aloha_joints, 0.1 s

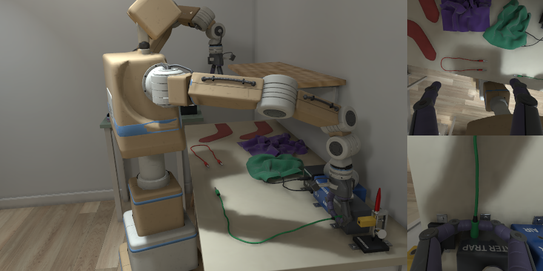R joints 90 44 -123 53 -61 19 29, 439 -502 34, 0 0 -100, 25 97 0, 6, tips 0 -12 128, 0 11 129. L joints 144 16 -115 105 -68 46 -94, 344 159 343, 0 0 -100, 0 -100 0, 126, tips 0 75 146, 0 -74 147. Torso joints 524. Base. Camera -181 -1146 581, 31 90 -31, 94 -34 -5
[2.505, 0.280, -2.015, 1.830, -1.191, 0.808, -1.635, 1.00, 0.000, 0.075, 0.146, 0.000, -0.074, 0.147, 1.570, 0.768, -2.150, 0.930, -1.071, 0.326, 0.504, 0.05, 0.000, -0.012, 0.128, 0.000, 0.011, 0.129, 0.524, 0.000, 0.000, 0.000]

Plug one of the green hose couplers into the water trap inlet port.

[2.509, 0.286, -2.010, 1.842, -1.191, 0.806, -1.628, 1.00, 0.000, 0.075, 0.146, 0.000, -0.074, 0.147, 1.579, 0.785, -2.141, 0.966, -1.079, 0.310, 0.513, 0.00, 0.000, 0.010, 0.111, 0.000, -0.022, 0.100, 0.524, 0.000, 0.000, 0.000]
